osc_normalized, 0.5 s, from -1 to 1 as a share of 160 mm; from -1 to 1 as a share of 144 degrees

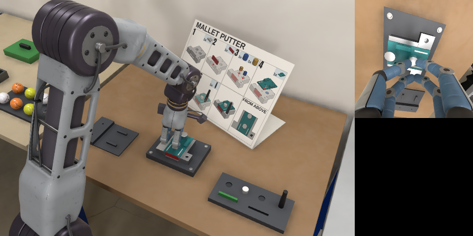R 757 -34 72, -3 13 -99, -97 -26 0, 7, tips 17 -11 145, 18 11 145, -18 6 145, -18 -5 145. Base. Camera 108 -421 842, 65 36 -67, 48 -88 -1

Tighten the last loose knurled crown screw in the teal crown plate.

[-0.002, -0.002, -0.002, 0.000, 0.000, 0.000, 0.59, 0.000, -0.056, 0.016, 0.000, 0.082, 0.021, 0.000, 0.096, 0.018, 0.000, -0.099, 0.018, 0.000, 0.000, 0.000]
